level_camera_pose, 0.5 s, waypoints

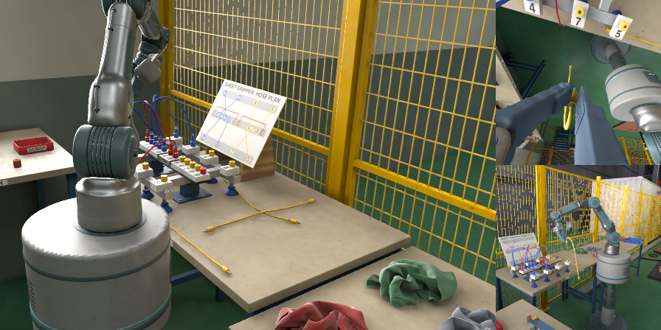R -383 391 1601, -35 88 -33, 58 -8 -81, 11. Base. Camera 1599, 1 34 94, 100 -4 0
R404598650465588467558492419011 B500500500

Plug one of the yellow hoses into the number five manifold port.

R435627677471592472559494419000
